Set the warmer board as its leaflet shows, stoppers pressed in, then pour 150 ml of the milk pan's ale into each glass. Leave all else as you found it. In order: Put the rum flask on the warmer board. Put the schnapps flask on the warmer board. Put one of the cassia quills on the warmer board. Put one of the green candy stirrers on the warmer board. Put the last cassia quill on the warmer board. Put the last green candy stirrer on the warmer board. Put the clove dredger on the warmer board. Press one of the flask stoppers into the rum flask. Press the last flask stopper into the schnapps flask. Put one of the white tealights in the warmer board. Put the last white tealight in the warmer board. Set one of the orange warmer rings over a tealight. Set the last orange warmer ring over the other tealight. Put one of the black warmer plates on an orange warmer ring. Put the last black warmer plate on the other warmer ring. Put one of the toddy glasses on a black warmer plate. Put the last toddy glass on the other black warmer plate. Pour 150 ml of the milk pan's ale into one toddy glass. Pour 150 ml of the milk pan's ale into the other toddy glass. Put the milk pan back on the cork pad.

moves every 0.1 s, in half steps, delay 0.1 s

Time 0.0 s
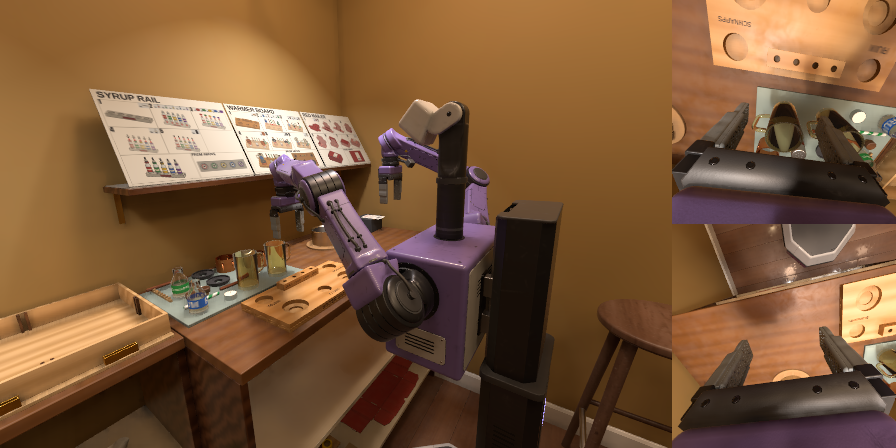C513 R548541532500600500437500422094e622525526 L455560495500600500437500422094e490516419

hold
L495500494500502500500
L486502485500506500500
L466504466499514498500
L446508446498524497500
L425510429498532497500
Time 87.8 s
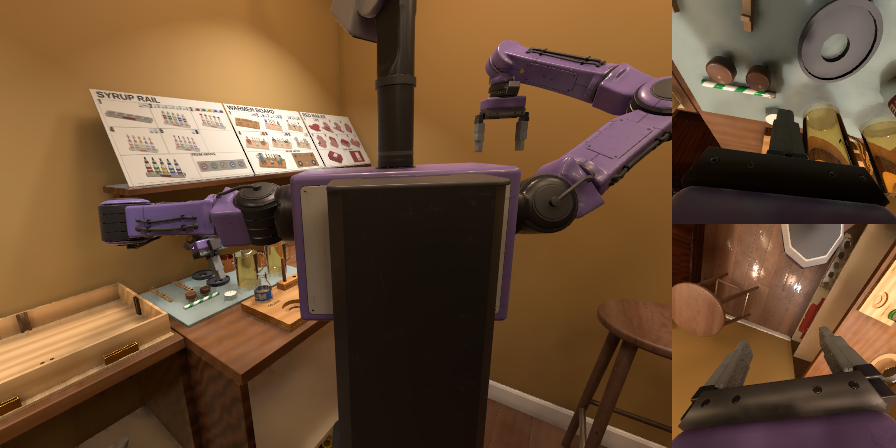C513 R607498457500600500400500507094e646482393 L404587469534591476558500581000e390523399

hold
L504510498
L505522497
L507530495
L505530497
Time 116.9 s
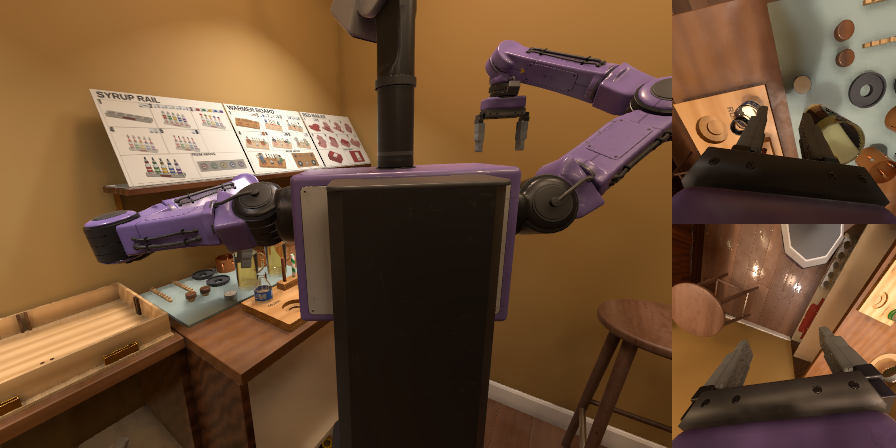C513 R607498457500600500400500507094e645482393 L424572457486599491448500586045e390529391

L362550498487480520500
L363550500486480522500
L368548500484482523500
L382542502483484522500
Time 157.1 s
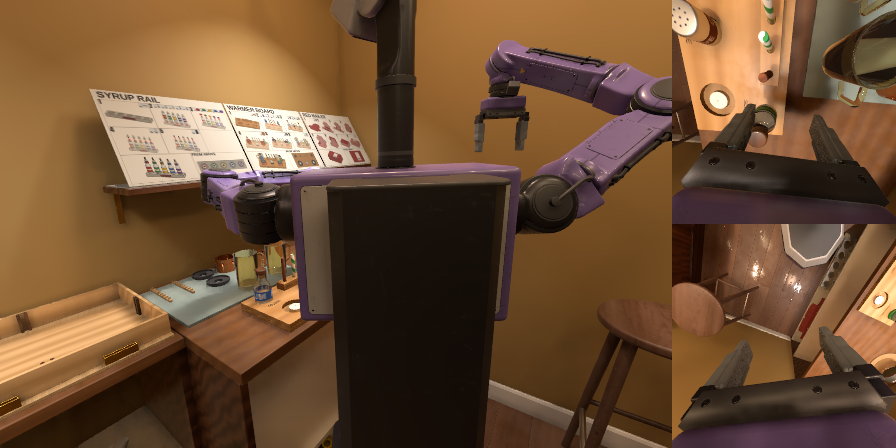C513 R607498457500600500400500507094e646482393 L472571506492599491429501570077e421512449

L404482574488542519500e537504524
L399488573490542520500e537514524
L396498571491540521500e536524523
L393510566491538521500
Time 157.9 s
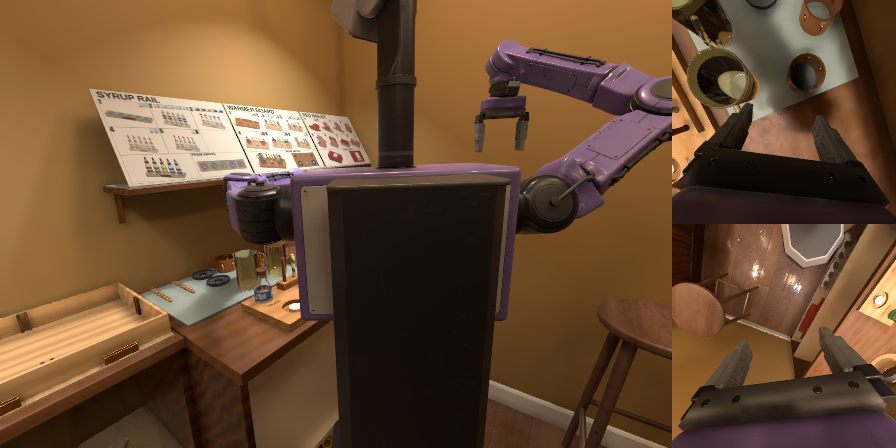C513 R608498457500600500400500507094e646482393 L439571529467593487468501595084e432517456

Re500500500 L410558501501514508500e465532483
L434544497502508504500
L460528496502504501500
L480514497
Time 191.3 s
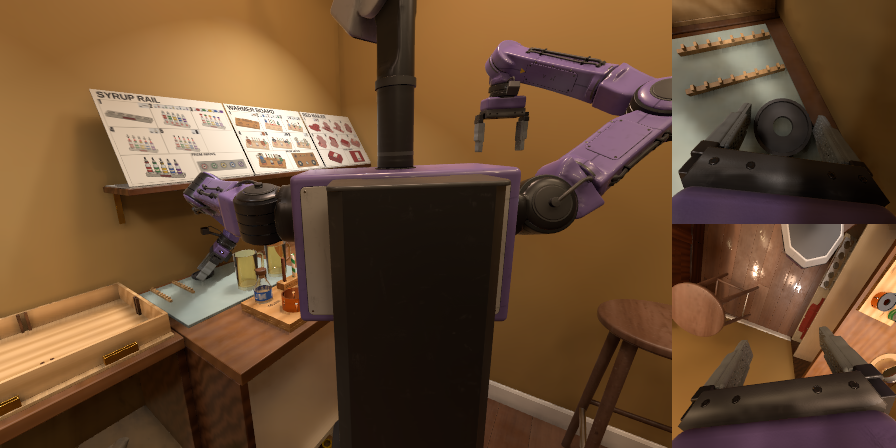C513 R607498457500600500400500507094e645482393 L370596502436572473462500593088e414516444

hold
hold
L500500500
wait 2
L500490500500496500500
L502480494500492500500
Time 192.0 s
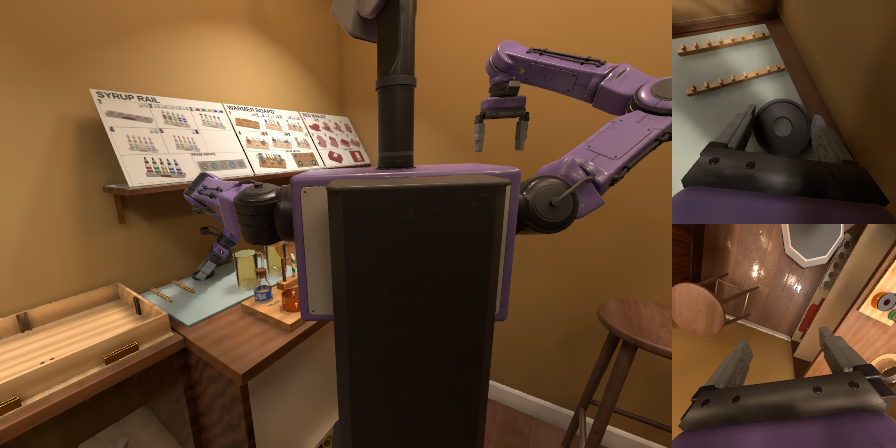C513 R607498457500600500400500507094e645482393 L370596502436572473462500592077e414516444

L513464480500486500500
L526454460500482500500
L543444435500478500500e463456453
L559440414500476500500
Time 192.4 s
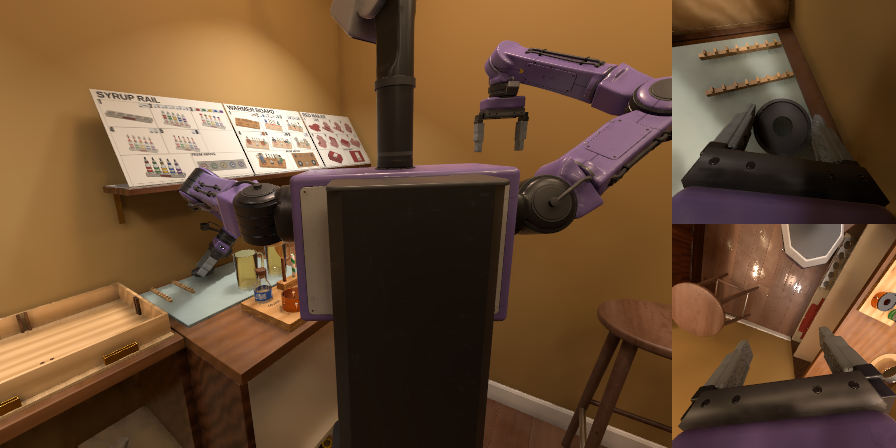C513 R607498457500600500400500507094e645482393 L373590499438572469455500589077e412513442

L571440403500474500500
L575444398497474500500
L579448399497474500500
L583450400497476500500
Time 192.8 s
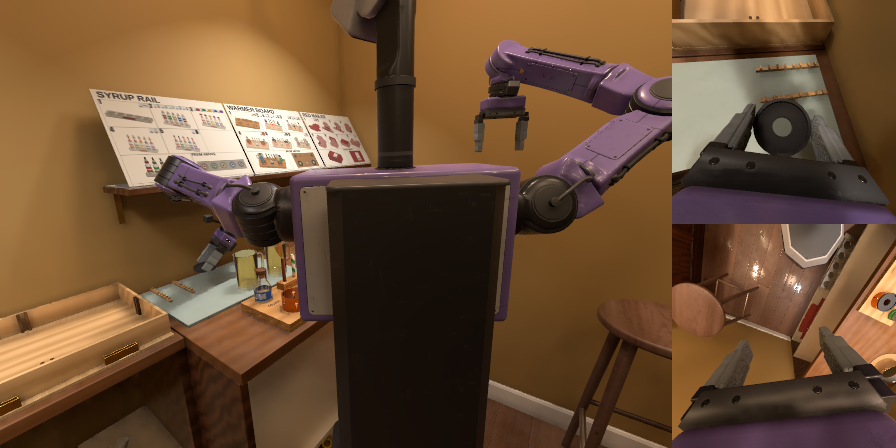C513 R607497457500600500400500507094e645482393 L384581483443572461443499582077e405504431

L586452403497476500500e484460449
L589454402497476500500
L594458406497474500500
L597460408497474500500
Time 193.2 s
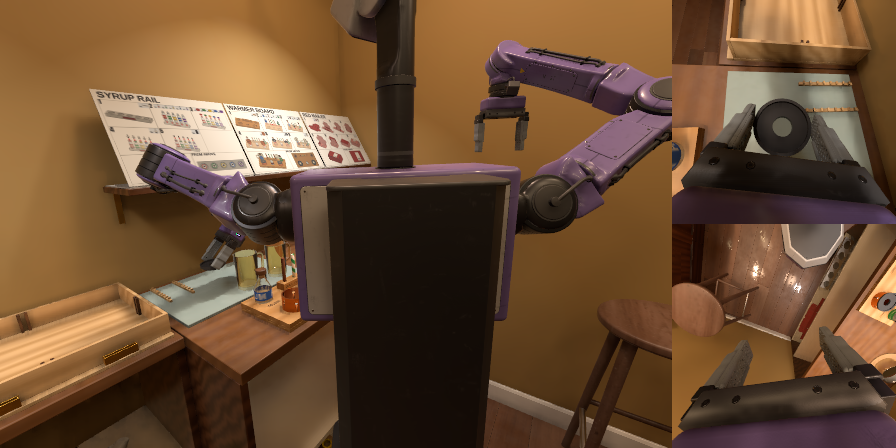C513 R607497457500600500400500507094e645482393 L398573466449572454433499574077e401498421

L602462415497474500500e520440480
L605466417497474500500e524442486
L612470422498474499500e529444492
L615474425498474499500e534446499
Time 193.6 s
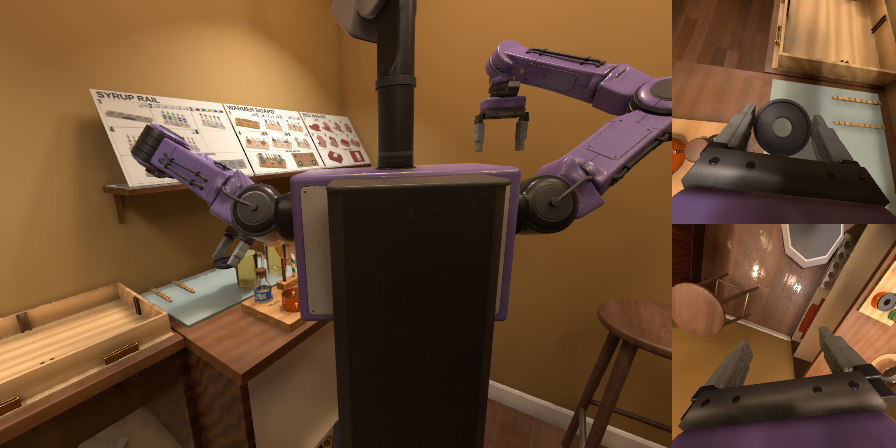C513 R607498457500600500400500507094e645482393 L415567452456572447423500564077e403488417

L618480430498474499500e537452508
L622486435497474500500e538460517
L625496441499474502500e541470529
L626508446500474500500e542480540
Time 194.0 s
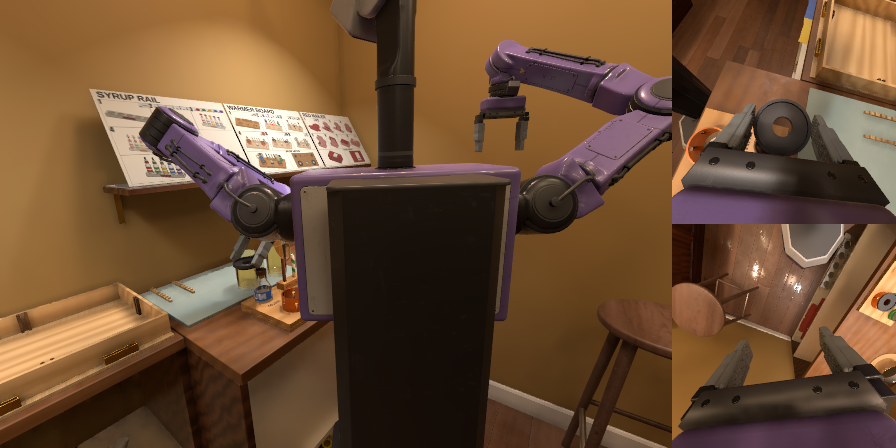C513 R607498457500600500400500507094e645482393 L435564441464572441415500552077e409480418

L623526459500474500500e542494556
L617544470500474497500e544510570
L604564485500476497500e541528580
L586574497500478497500e538538578
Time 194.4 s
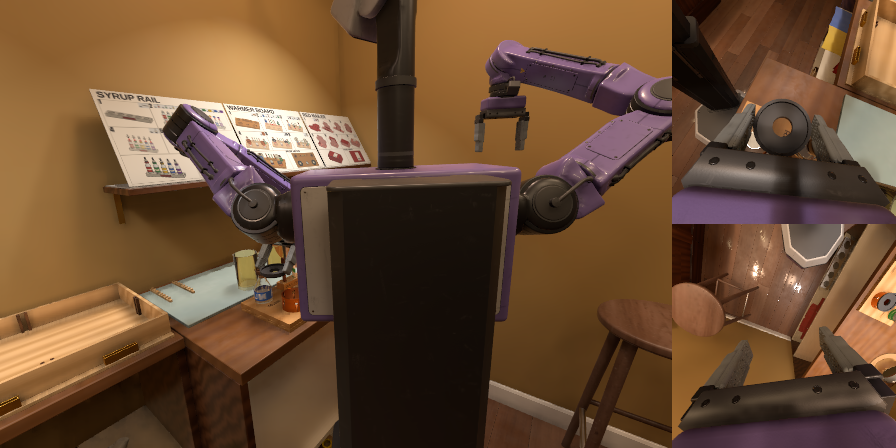C513 R607497456500600500400500507094e645482393 L455569434472572436408499540077e417478427

L559568503501484498500e527540562
L536552503501488498500
L519530502
hold
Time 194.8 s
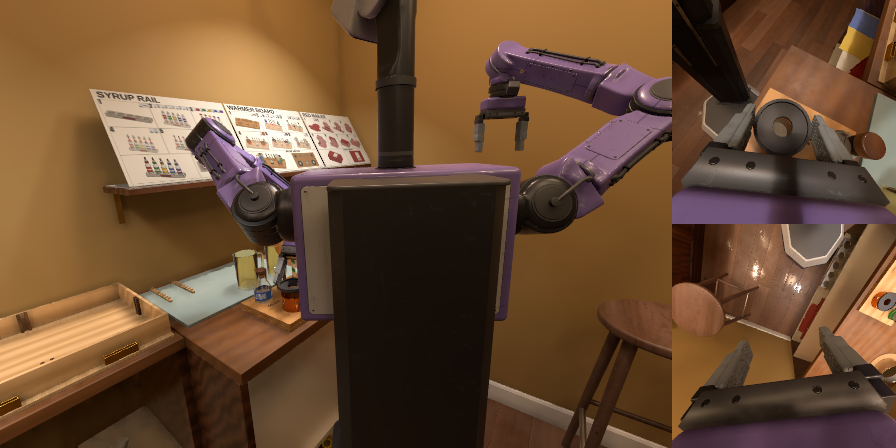C513 R607498457500600500400500507094e645482393 L464580434478572434405500531077e422484438

hold
hold
hold
L500500500
L498502499499500502500
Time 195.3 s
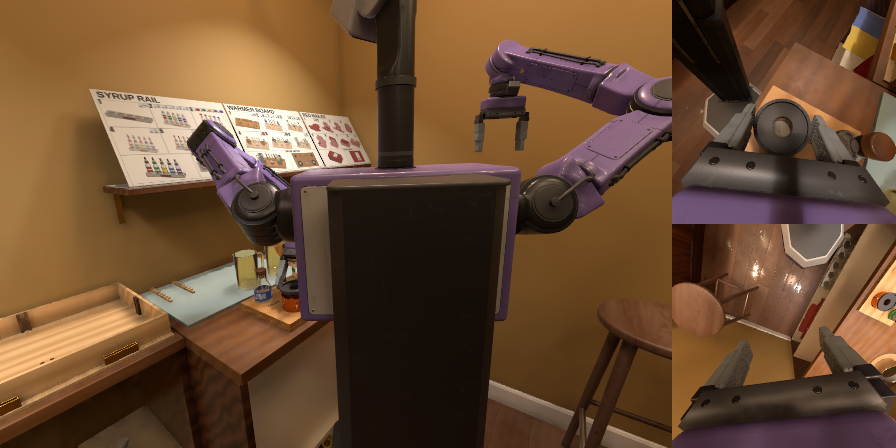C513 R607498457500600500400500507094e645482393 L465581434479572434405500530077e423485439

L498506499
L500508500
L500510500
L500510500
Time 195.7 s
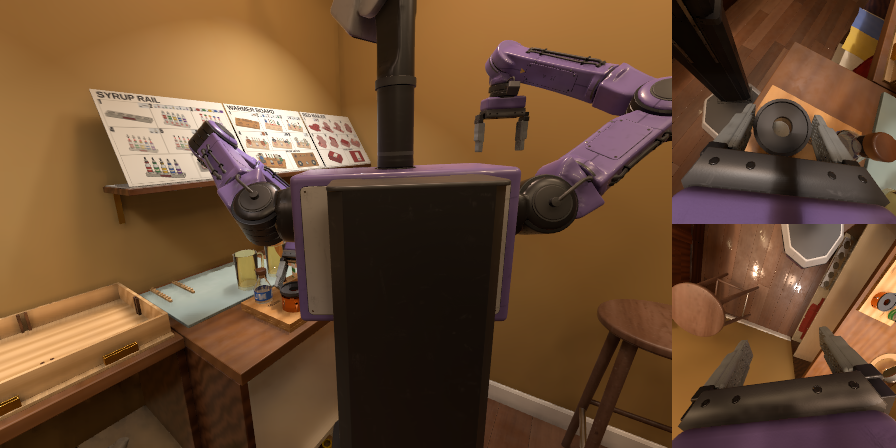C513 R607498457500600500400500507094e645482393 L465582434478572434405499530077e423485440

L500510500
L500510500
hold
L500504500
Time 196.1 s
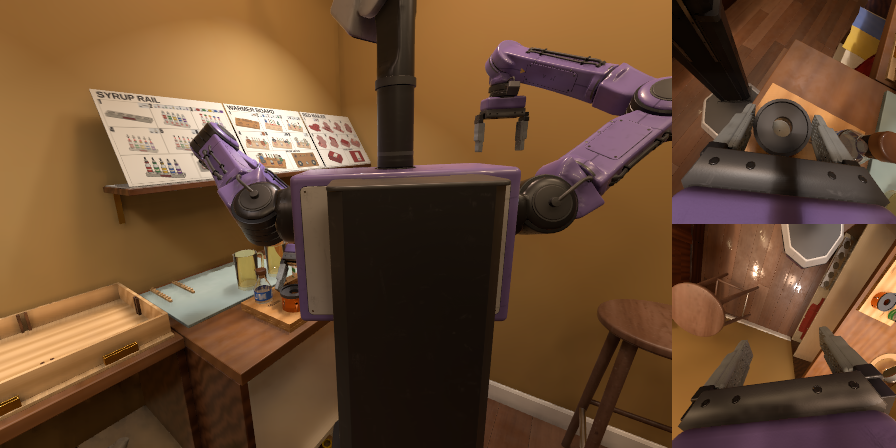C513 R607498457500600500400500507094e645482393 L465584434478572434405499530077e424486441

hold
hold
L500502500500500500511
hold
hold
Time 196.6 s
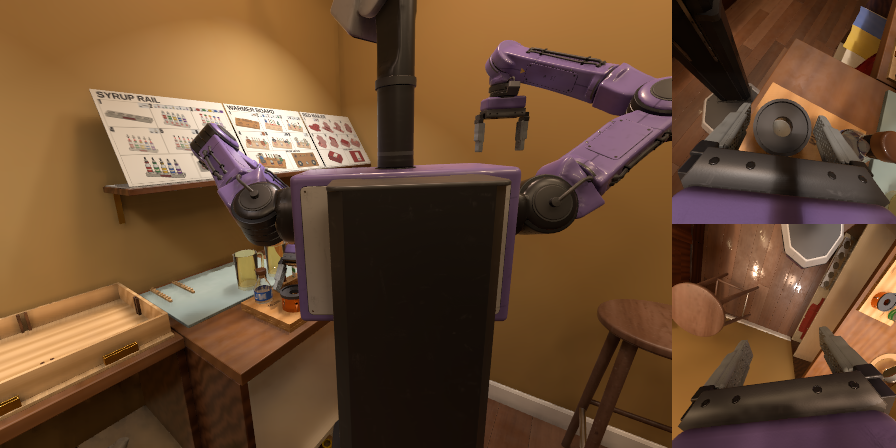C513 R607498457500600500400500507094e645482393 L465584434479572434405500530088e424487441

hold
L500492503
L502480507500502500500
L502462520503504500500
L497444533504506498500e497474478
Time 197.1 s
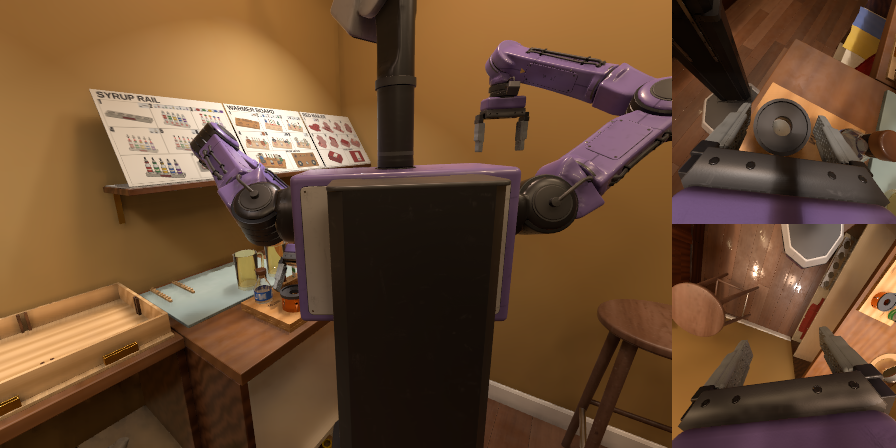C513 R607498457500600500400500507094e645482393 L465583434478572434405500531088e424486441

L482432552504508498500
L460428568505508497500
L437432580507510498500
L418442585507510498500
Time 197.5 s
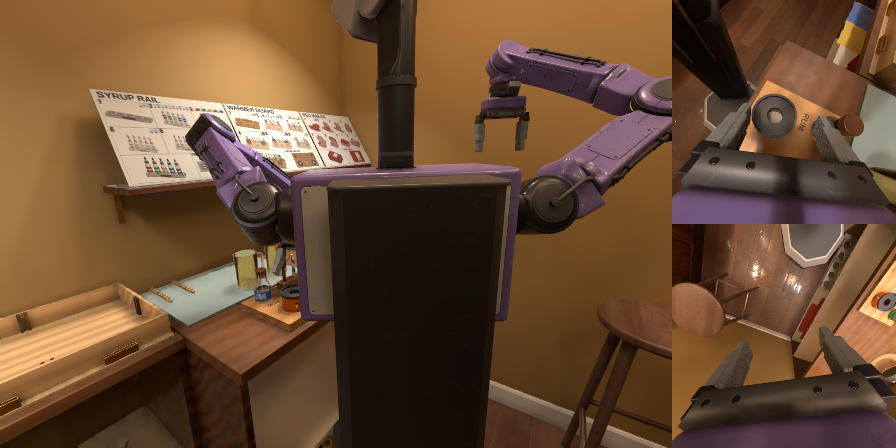C513 R608498457500600500400500507094e645482393 L463573442477574437406500534088e423481436

L405454588507510498500e474498472
L397466589508510496500e470510479
L393478589510510497500e470518487
L390488589510510497500e472524493
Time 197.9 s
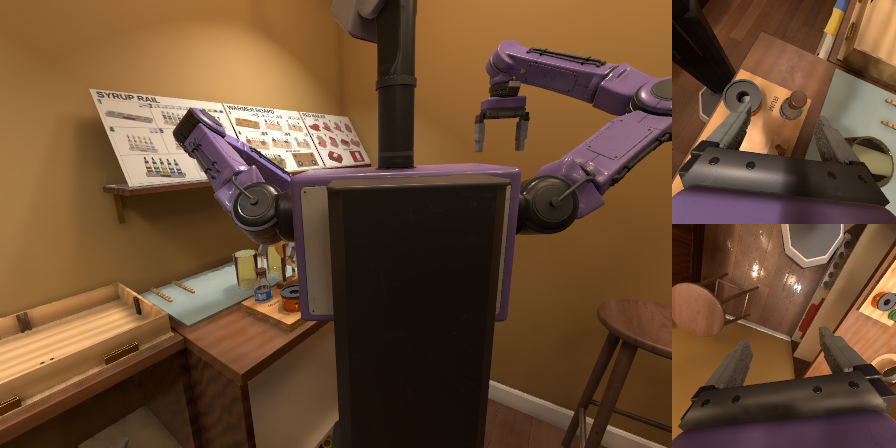C513 R608498457500600500400500507094e645482393 L449564457476577441408501539088e419480431

L391496585510510497500e474530500
L395504583510508497500e476536504
L410510569510508497500
L432516551
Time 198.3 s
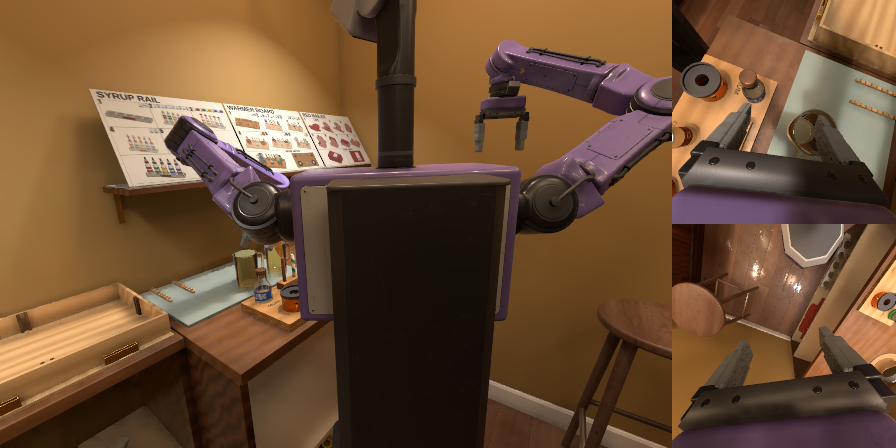C513 R607498457500600500400500507094e646482393 L431563472475581447410501544088e414484430

L455514531506504499500
hold
hold
hold
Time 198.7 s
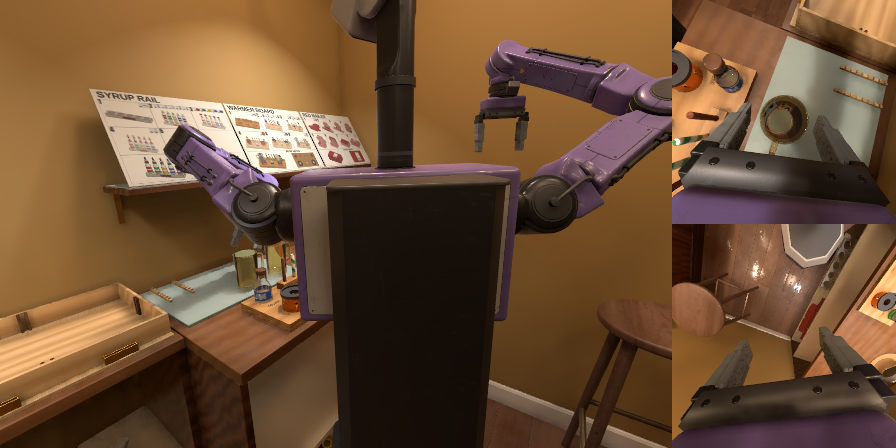C513 R607498457500600500400500507094e645482393 L422565478475583450411501546088e412488431

hold
hold
L497510498
L496522492
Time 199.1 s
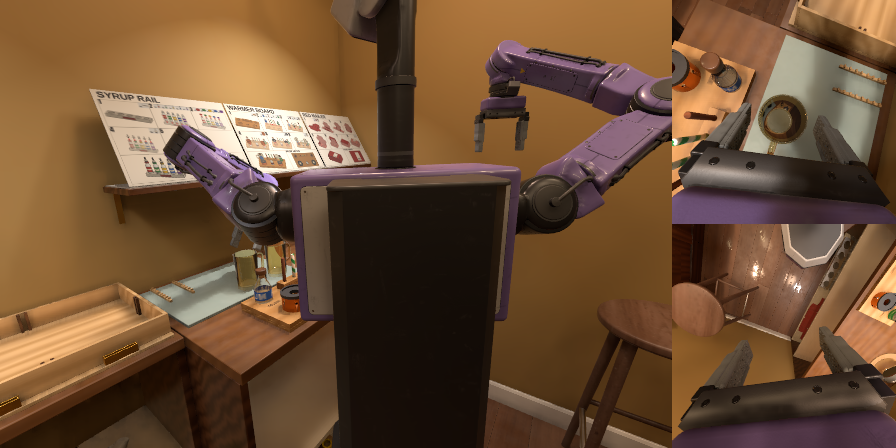C513 R607498457500600500400500507094e645482393 L422565479474583451411500546088e412488431

L493542487
L492556481
L488562480e480534497
L489558481e480534497
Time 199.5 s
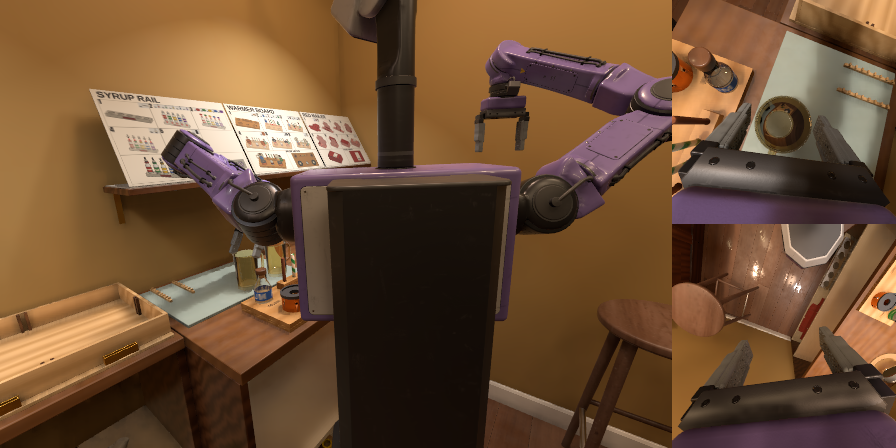C513 R607498457500600500400500507094e645482393 L420572476474583450411500546088e411491431

L491546485
L494532488
L498518493
hold
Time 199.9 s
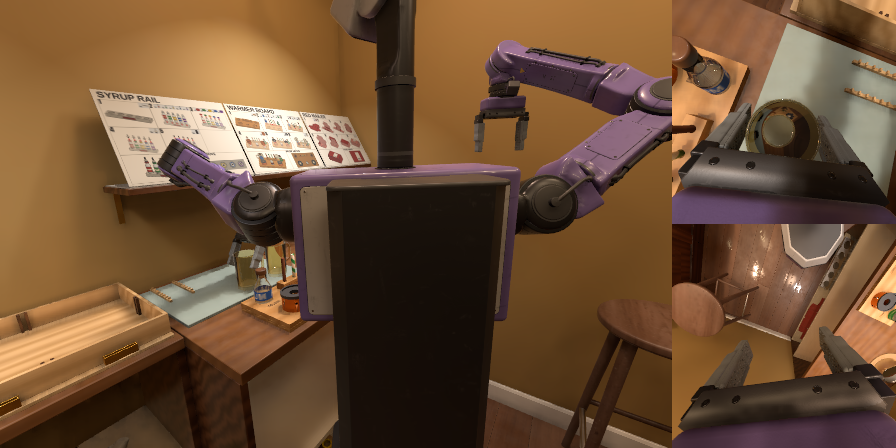C513 R607497457500600500400500507094e645482393 L419580474474583450411500546088e408495431

hold
L500500500500500500475
hold
hold
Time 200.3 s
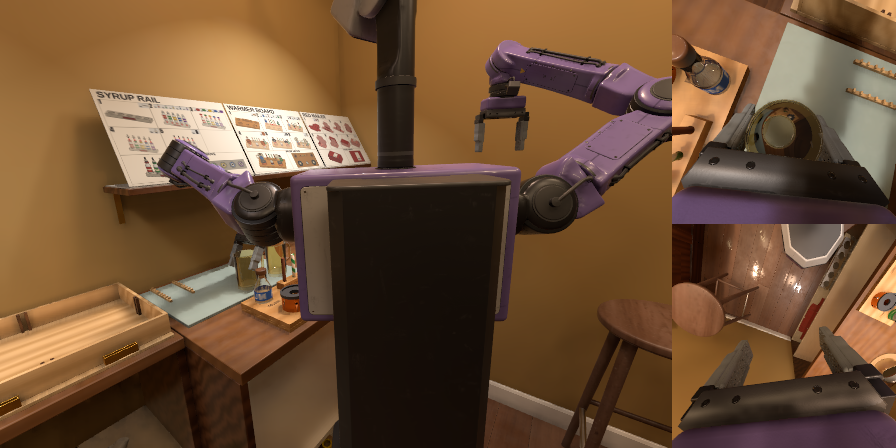C513 R607498457500600500400500507094e645482393 L419580474474583450411500546078e408496431

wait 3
L501486498
L504470498500498500500
L518440494500496500500
L534416486500494500500
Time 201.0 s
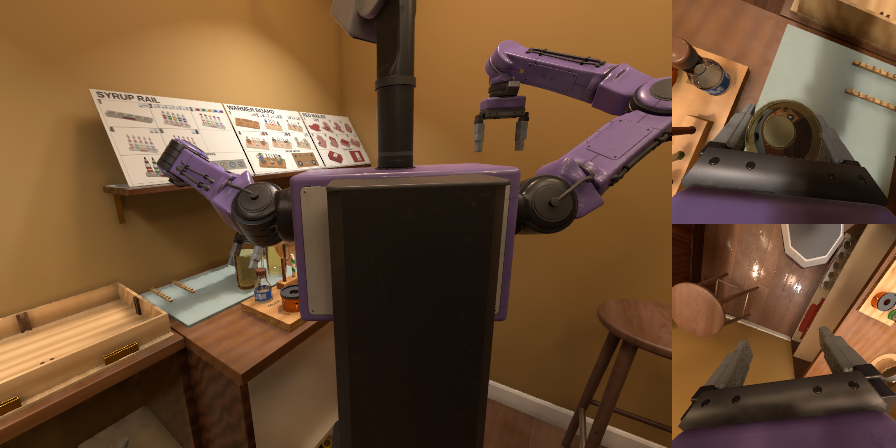C513 R607498457500600500400500507094e645482393 L419579474474583450411500546078e408495430

L554396484500494500500e519442479
L571390484500492500500e531436483
L587396489499492502500e545432495
L601408495499492502500e559432506
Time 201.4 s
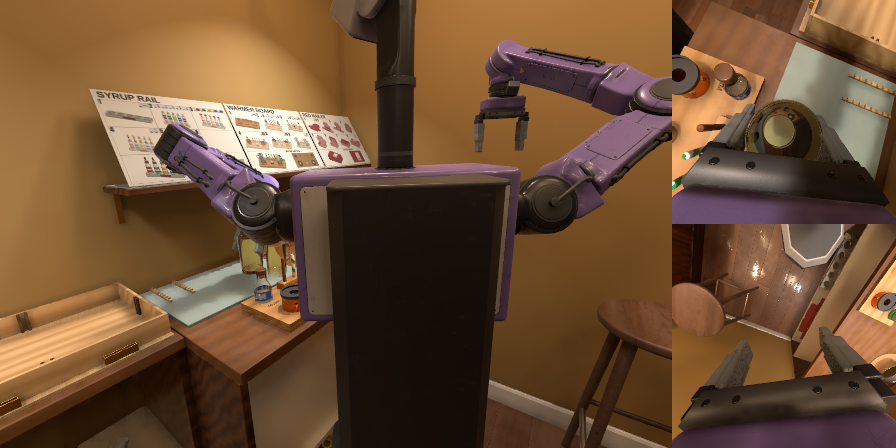C513 R607498457500600500400500507094e645482393 L426564471476583450410500543078e410486427

L614424500e568438517
L624440503500496500500e574448525
L632460507e580460534
L635476509e582472541
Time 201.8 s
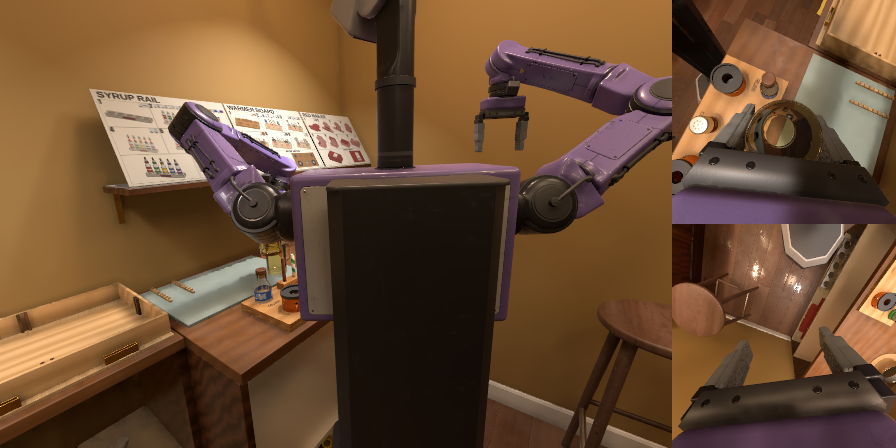C513 R607497457500600500400500507094e645482393 L444550471477583449408499540078e421476429

L636492515498500499500
L636504518500502497500
L635516522500504497500
L634526526501506498500e594518558
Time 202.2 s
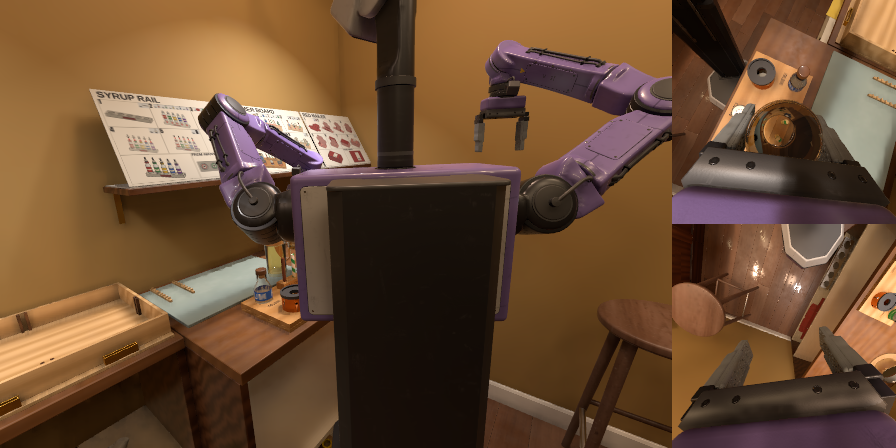C513 R607497457500600500400500507094e645482393 L466548473477583448408500540078e435472436

L629538530500506500500e596532560
L623548531500508500500e594542558
L612554529501508498500
L596556527501508498500
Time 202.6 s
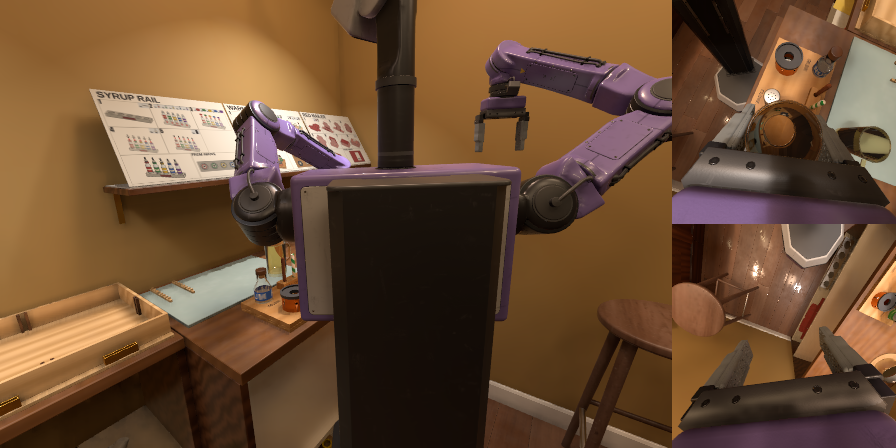C513 R607498457500600500400500507094e645482393 L488553478475582449410499543078e452476446

L568550517501506498500
L540540511501504498500
L518526504
L506512502501502498500
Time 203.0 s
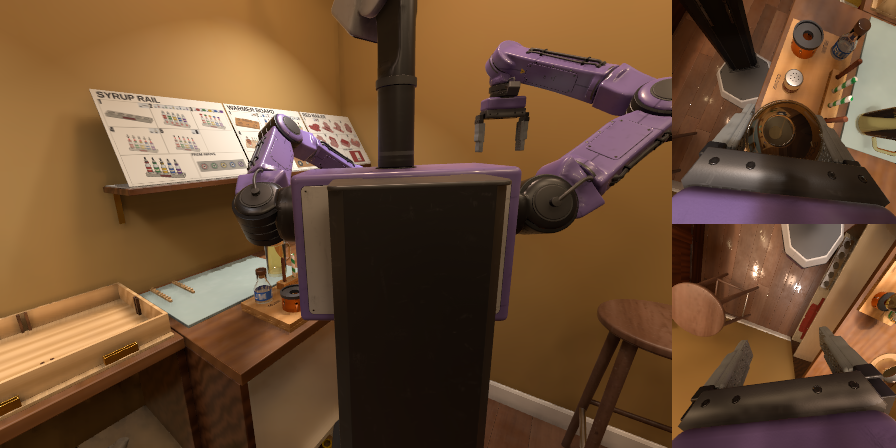C513 R608498457500600500400500507094e646482393 L501562481473583450412500547078e463483452

hold
hold
hold
L500500500
L500502500501498498500
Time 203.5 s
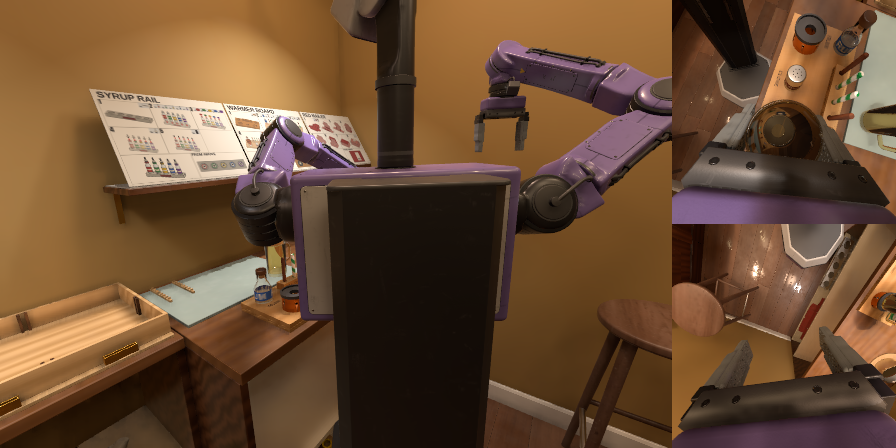C513 R607498457500600500400500507094e646482393 L501563482473583451412500548078e464484452

L500506500
L500506500500498497500
L500508500
L500508500
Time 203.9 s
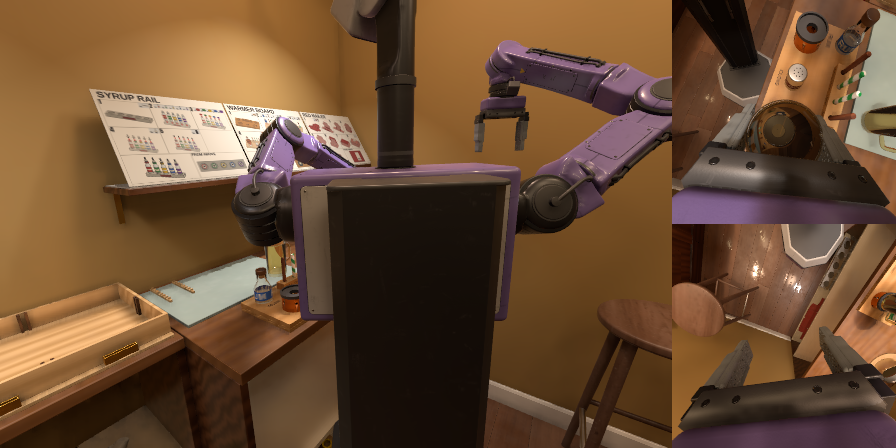C513 R607498457500600500400500507094e646482393 L501564482474583451412501547078e463484453

L500508500
L500508500
L498506499
hold
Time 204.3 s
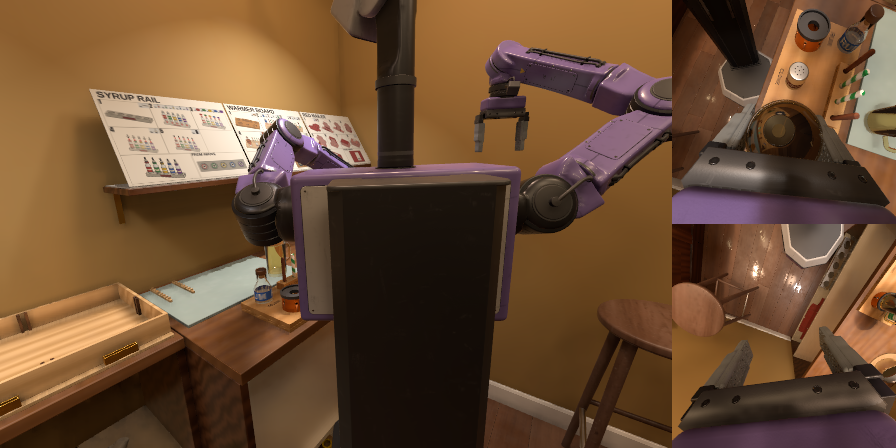C513 R607498457500600500400500507094e646482393 L501566482475583450412501547078e463485453

hold
hold
L500502500500500500510
hold
